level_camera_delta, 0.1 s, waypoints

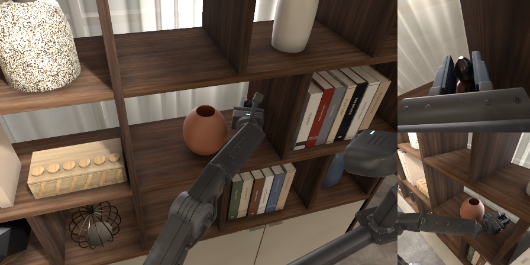R 177 590 833, 13 -5 99, 99 0 -13, 27. Camera 700, 2 65 76, 100 -2 0

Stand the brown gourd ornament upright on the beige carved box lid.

R507485451500499500473
